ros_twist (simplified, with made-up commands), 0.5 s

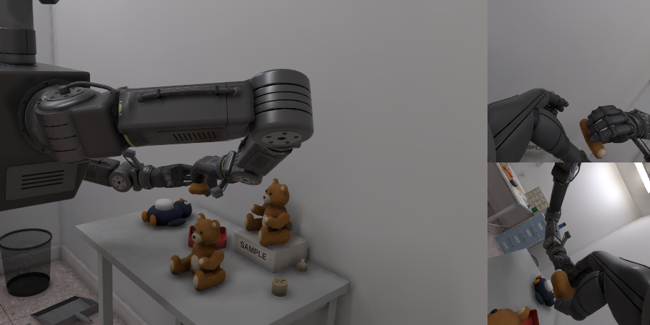R 436 -49 227, 24 53 -81, -20 85 49, 25, tips 13 20 104, 15 58 105, 4 56 104, -10 64 103, -23 55 92. L 446 26 228, -9 -100 0, -98 9 -19, 81, tips 13 11 103, 18 -89 104, 4 -90 105, -10 -90 102, -23 -88 86. Base. Camera -191 -871 562, 66 71 -25, 74 -67 6

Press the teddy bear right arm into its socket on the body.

right_twist: {linear: {x: 0.000, y: -0.002, z: 0.000}, angular: {x: 0.00, y: 0.00, z: 0.00}}
right_gripper: {position: 0.010}
right_thumb: {thumb_x: 0.000, thumb_y: 0.000, thumb_z: 0.000}
right_index: {index_x: 0.000, index_y: 0.000, index_z: 0.000}
right_middle: {middle_x: 0.000, middle_y: 0.000, middle_z: 0.000}
right_ring: {ring_x: 0.000, ring_y: 0.000, ring_z: 0.000}
right_little: {little_x: 0.000, little_y: 0.000, little_z: 0.000}
left_twist: {linear: {x: 0.000, y: -0.008, z: -0.001}, angular: {x: 0.00, y: 0.00, z: 0.00}}
left_gripper: {position: 0.081}
left_thumb: {thumb_x: 0.000, thumb_y: 0.000, thumb_z: 0.000}
left_index: {index_x: 0.000, index_y: 0.000, index_z: 0.000}
left_middle: {middle_x: 0.000, middle_y: 0.000, middle_z: 0.000}
left_ring: {ring_x: 0.000, ring_y: 0.000, ring_z: 0.000}
left_little: {little_x: 0.000, little_y: 0.000, little_z: 0.000}
cmd_vel: {linear: {x: 0.000, y: 0.000}, angular: {z: 0.000}}
